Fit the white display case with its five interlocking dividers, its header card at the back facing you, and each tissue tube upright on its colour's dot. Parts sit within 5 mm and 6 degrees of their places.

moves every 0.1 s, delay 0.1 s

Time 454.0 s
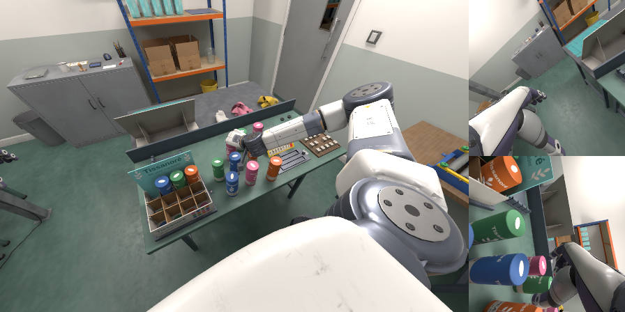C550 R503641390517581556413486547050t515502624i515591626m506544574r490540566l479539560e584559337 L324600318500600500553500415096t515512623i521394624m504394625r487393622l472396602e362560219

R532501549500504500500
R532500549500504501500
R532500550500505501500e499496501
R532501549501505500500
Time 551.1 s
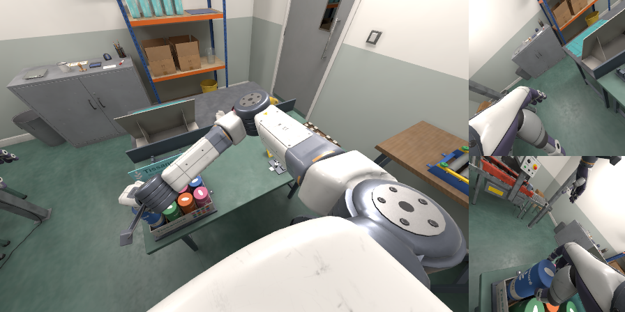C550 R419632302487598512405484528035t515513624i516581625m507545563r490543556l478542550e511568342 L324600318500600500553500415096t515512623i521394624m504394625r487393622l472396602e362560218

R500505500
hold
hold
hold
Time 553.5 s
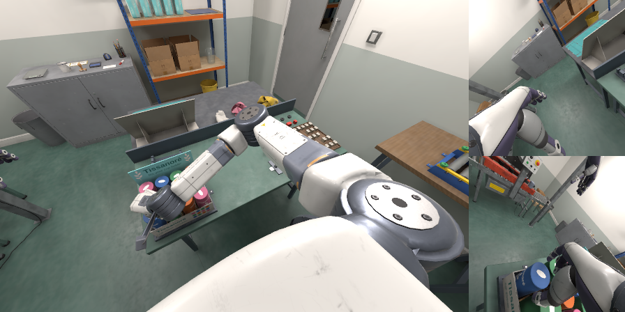C550 R424642303487598513405484528057t515498625i515596626m507543573r490541564l478540556e515573342 L324600318500600500553500415096t515512623i521394624m504394625r487393622l472396602e362560219

R554481516r500500502e552483516
R557484516l501500502e558485513
R557484516r500500501e561482509
R551487514
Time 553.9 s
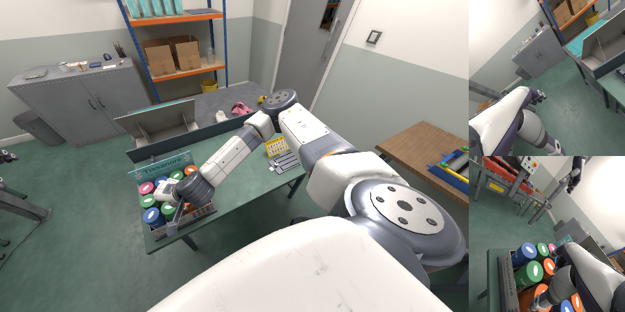C550 R446635309487598513405484528062t515494625i515600626m507544574r490541566l479540559e537567347 L324600318500600500553500415096t515512623i521394624m504394625r487393622l472396602e361560218

R540489511l500499501
R526493507
R513496504
R504499502
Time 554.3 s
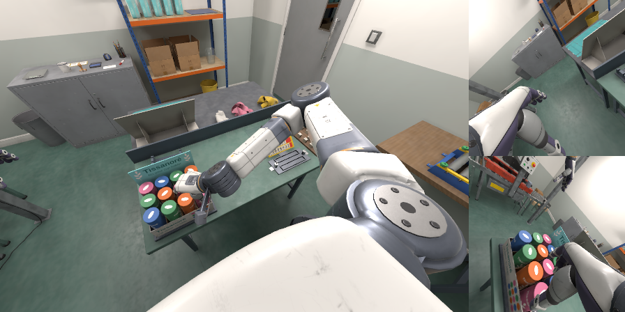C550 R458631312487598513405484528062t515494625i515600626m507544574r490540566l478539560e552563347 L324600318500600500553500415096t515512623i521394624m504394625r487393622l472396602e361560219

hold
hold
hold
hold
R509497504
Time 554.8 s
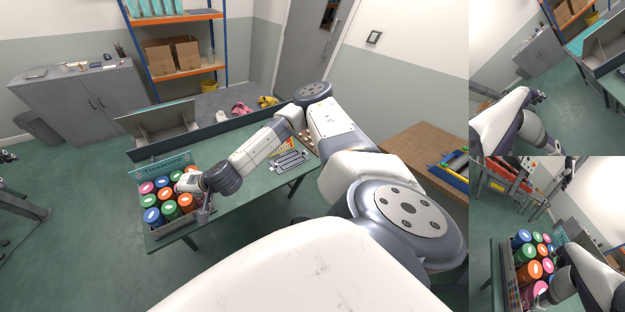C550 R458631312487598513405484528062t515494625i515600626m507544574r490540566l478539560e552563347 L324600318500600500553500415096t515512623i521394624m504394625r487393622l472396602e362560219

R520493510
R532488516e546484491
R539485519e556481485
R543484521e562481479
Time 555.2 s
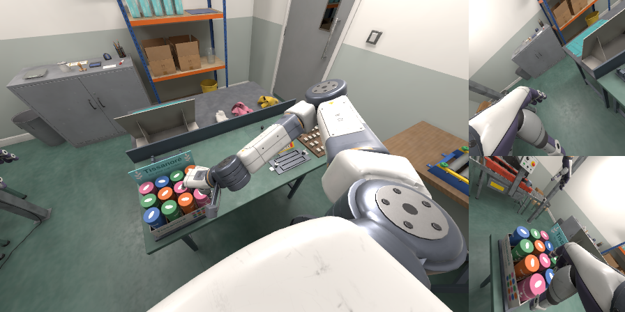C550 R467628317487598513405484528062t515494625i515600626m507544574r490540566l478539560e569558343 L324600318500600500553500415096t515512623i521394624m504394625r487393622l472396602e362560218

R544484521e564483471 Le500502500
R543484521
R541485520
R533488517
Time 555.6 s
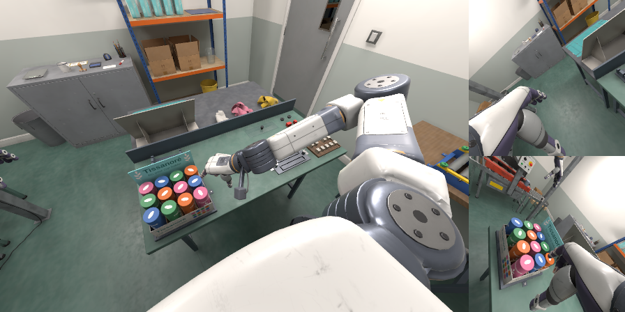C550 R484621325487598513405484528062t515494625i515600626m507544574r490540566l478539560e594553330 L324600318500600500553500415096t515512623i521394624m504394625r487393622l472396602e362560219

R524491512
R513495507
R506498504
hold
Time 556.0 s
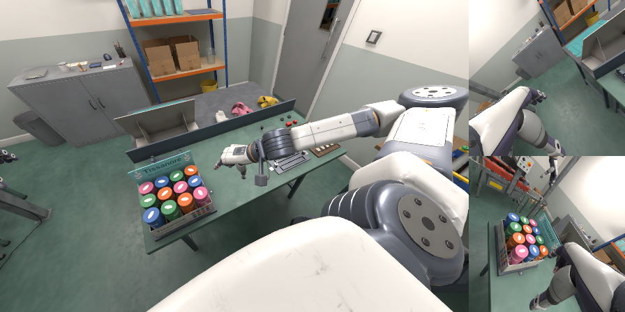C550 R493618329487598513405484528062t515494625i515600626m507544574r490540566l478539560e603554322 L324600318500600500553500415096t515512623i521394624m504394625r487393622l472396602e361560219

hold
hold
hold
hold
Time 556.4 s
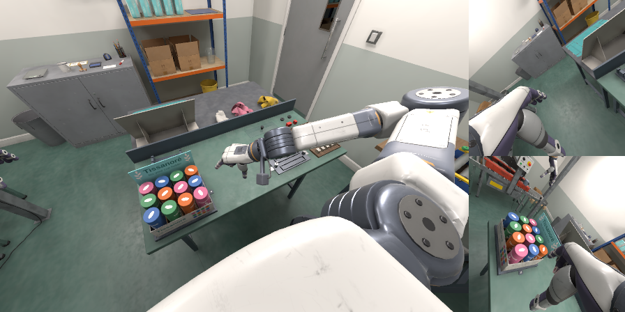C550 R493618329487598513405484528062t515494625i515600626m507544574r490540566l478539560e603554322 L324600318500600500553500415096t515512623i521394624m504394625r487393622l472396602e362560219

hold
hold
hold
hold
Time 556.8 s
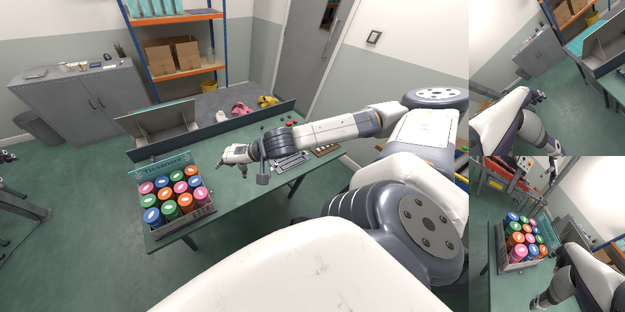C550 R493618329487598513405484528062t515494625i515600626m507544574r490540566l478539560e603554322 L324600318500600500553500415096t515512623i521394624m504394625r487393622l472396602e362560219

hold
hold
hold
hold
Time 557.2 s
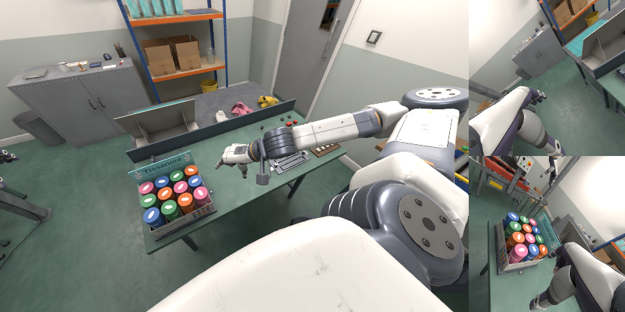C550 R493618329487598513405484528062t515494625i515600626m507544574r490540566l478539560e603554322 L324600318500600500553500415096t515512623i521394624m504394625r487393622l472396602e362560219

done
